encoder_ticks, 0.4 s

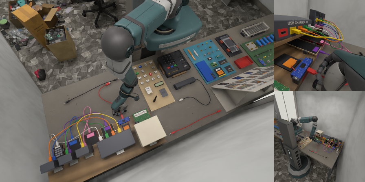R joints 58 72 124 -63 42, 314 -345 827, 48 -1 -88, -1 -100 1, 0, tips 17 37 106, 20 52 108, 6 43 72. Torso joints 800. Base. Camera 520 -355 1690, -33 18 -93, 40 92 3
2709,2870,3461,1336,2525,0,17,37,106,20,52,108,6,43,72,800,0,0,2048

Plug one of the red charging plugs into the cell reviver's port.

2704,2872,3455,1341,2527,1,18,43,103,20,46,104,6,43,70,800,0,0,2048
